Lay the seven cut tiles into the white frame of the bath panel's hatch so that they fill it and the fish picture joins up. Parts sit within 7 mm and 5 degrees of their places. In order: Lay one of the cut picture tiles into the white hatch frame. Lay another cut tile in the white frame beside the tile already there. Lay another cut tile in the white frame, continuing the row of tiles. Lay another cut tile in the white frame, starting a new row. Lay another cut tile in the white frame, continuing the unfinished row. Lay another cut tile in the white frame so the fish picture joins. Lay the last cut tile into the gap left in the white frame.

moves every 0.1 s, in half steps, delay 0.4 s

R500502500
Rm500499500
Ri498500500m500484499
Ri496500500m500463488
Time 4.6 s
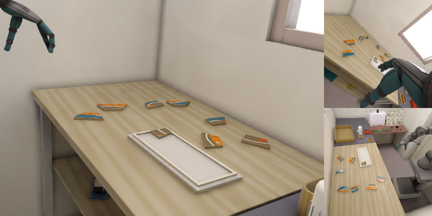C518 R424542465500600500593500538080t513490603i518589604m503590605e325486436

Ri496500500m501452468
Ri497500500m502462462
Rm502482471
hold
Rm500498494
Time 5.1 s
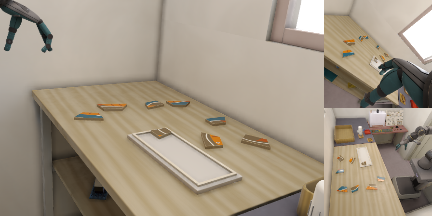C518 R424542465500600500593500538074t513490603i515589604m503565601e325486436

Rm500499496
Rm500500497 B502498501
B508493503
B516487505
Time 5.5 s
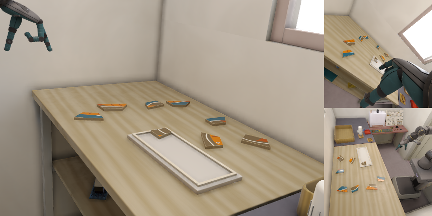C518 R424542465500600500593500538061t513490603i513589604m505537566e325486436

B524480507
R504504500 B531473510
B538467513
B544463515
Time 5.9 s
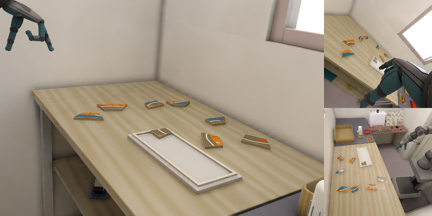C518 R426541464500600500592500538061t513489603i513589604m505537563e326486435

B549460516
B552457517
B554455517
B555454518
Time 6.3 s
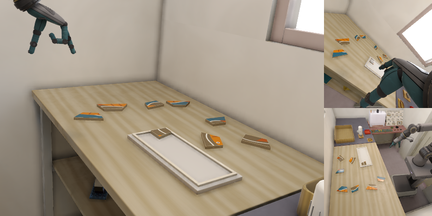C518 R440542462500600500591500541061t513489603i513589604m505537563e341486431

B555454518
B553455518
B550458516
B546461515
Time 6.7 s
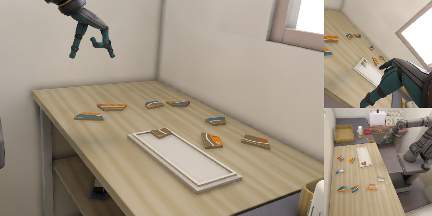C518 R468542459500600500589500546061t513489603i513589604m505537563e368486423

B541466513
B534471512
B527477509
B520483507
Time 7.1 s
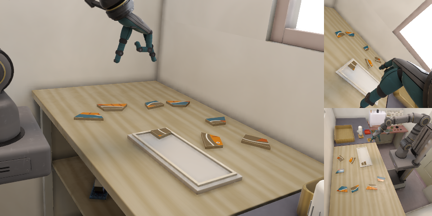C518 R494542458500600500587500550061t513489603i513589604m505537563e397486417

B512490504
hold
hold
hold
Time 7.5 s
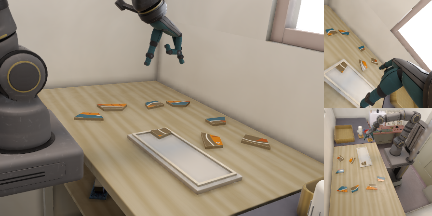C518 R511542458500600500585500553061t513489603i513589604m505537563e416486414

hold
R505508504500502500500t500502500i500499500
R510516508502504501500t500505501i499496501
R524536521504510502500i499495501
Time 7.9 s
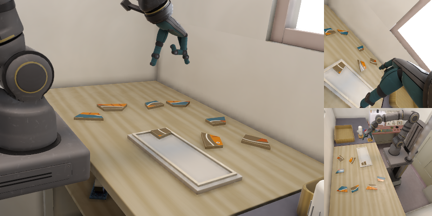C518 R513542458500600500585500553061t513489603i513589604m505537563e420486413

R540556534507514505500t500506502i500493502
R558580549509522506500t500503501i500497501
R568596560510526506500t500502500
R575606565513530505500
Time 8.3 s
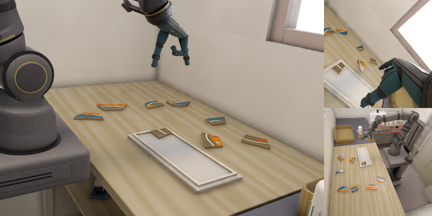C518 R513542458500600500585500552058t513491604i513587604m505537563e420486414

R576610568514530503500
R578610568514532503500
R578612568514532502500
R578612568514532502500
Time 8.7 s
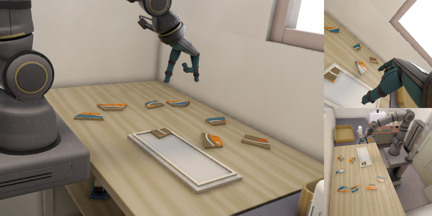C518 R523556467497600505591501541050t513496605i513583606m505537563e431483422

R576614568514532502500
R573610564514530502500
R565606559513528501500
R547590543511520500500
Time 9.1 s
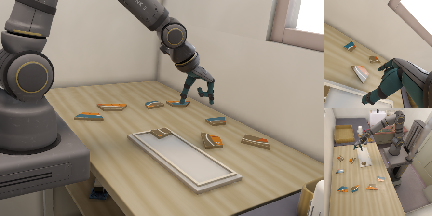C518 R536574479496599514597501524051t513496604i513583606m505537563e449485437

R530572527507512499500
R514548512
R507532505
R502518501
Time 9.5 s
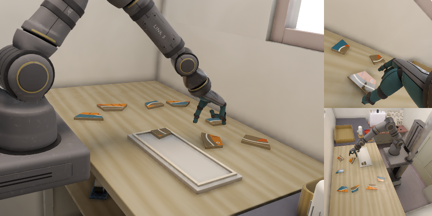C518 R547590488497598521600501509051t513496604i513583606m505537563e465495452

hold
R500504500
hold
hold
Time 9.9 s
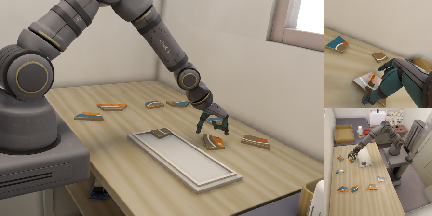C518 R551600492499597524600501503051t513496604i513583606m505537563e471502456

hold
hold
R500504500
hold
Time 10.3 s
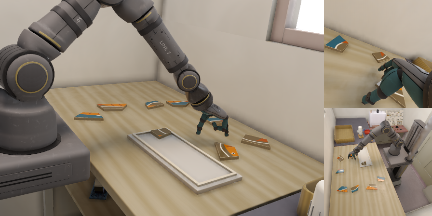C518 R551600492499597524600500503051t513496604i513583606m505537563e472502456

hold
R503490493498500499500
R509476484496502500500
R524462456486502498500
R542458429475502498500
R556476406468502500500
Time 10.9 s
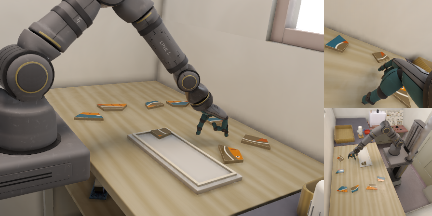C518 R551600492499597524600500503051t513496604i513583606m505537563e472502456

R557498402466504499500
R544522425474504500500
R528534453483502500500
R512534477
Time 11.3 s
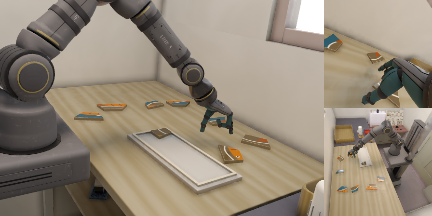C518 R554595486500598517600500502051t513496604i513583606m505537563e469501457

R506528491
R501518498
R500510500
hold
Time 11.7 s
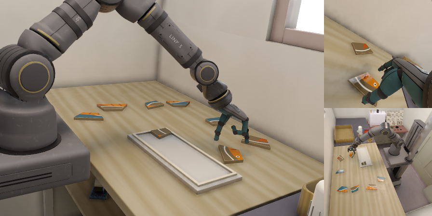C518 R561596472499600502600501501051t513496604i513583606m505537563e472505459

hold
hold
R500516500t500504500i500499500
R500528500t500506500i500496500
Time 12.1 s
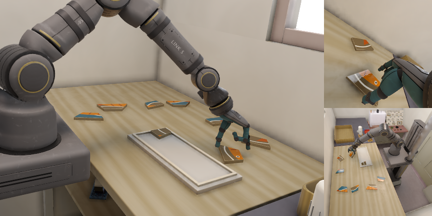C518 R562600471500600500600500501051t513496604i513583606m505537563e474507460

R500536500
R502532501t500505500i500497499
R502520501t500505500i500497499
R500512500t500505500i500496500
Rt500505500i500494500
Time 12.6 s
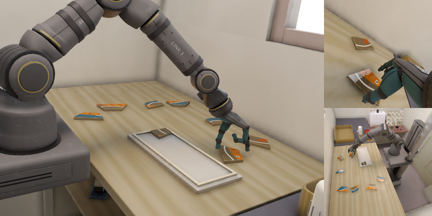C518 R562602470500600500600500501047t513499604i513581606m505537563e474507460

Rt500504500i500494500
Rt500504500i500495500
Rt500501500i500498500
Rt500506500i500493500m500500498
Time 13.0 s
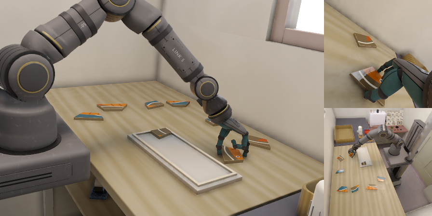C518 R562606471499600500600501501039t513505604i513576605m505537563e476509460

Rt501511500i501488500m500500497
Rt501513499i501486499
Rt501515499i501485499m500500497
Rm500500497
hold
R500494500m500500497
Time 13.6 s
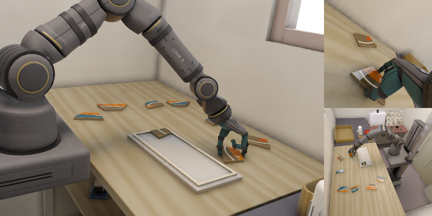C518 R562606471500600500600500501034t513508605i513571605m505537561e476509460

R500480500
R500460500
R500440500500504500500m500500498
R494432500500514504500
R486434503502528512500
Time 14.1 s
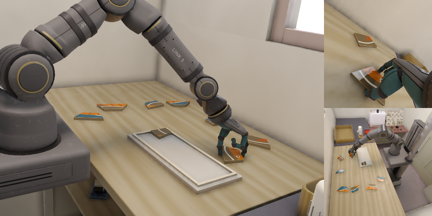C518 R562606471499600500600501501033t513508605i513571605m505537557e476509460

R474448505504550521500m500501498
R465466507508572529500
R454480507513590531500
R448486507518600529500
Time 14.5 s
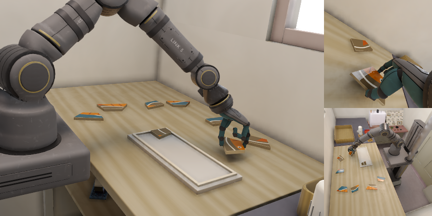C518 R562597471499600500600501498033t513508605i513571605m505537555e472506461

R442490504521606524500
R439492506520608519500
R435496506517610511500
R433500510511610505500
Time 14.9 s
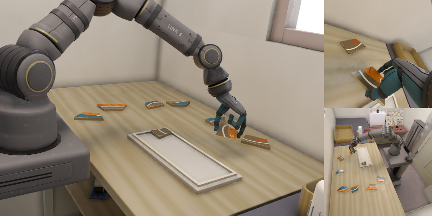C518 R556590472486599508592516464034t513508605i513571605m505538553e466507468

R431502511503612499500e454518538
R432506513495612496500e457528543
R431508515484610496500
R435510517477610499500
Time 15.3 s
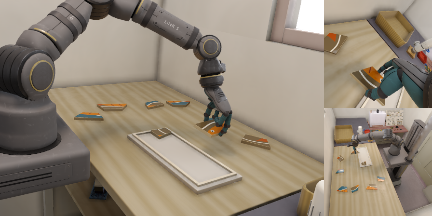C518 R546587474487595529552532421034t513508605i513571605m505538553e463509472

R438514520470608505500
R442518522468606511500
R448524517467596517500
R455530514473582519500
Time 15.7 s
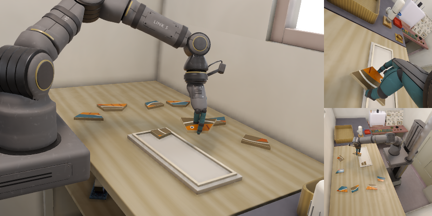C518 R535588476509595530494531405034t513508605i513571605m505538553e455513479

R468536511480562518500
R480538507488540513500
R490534503494522509500
R498528499
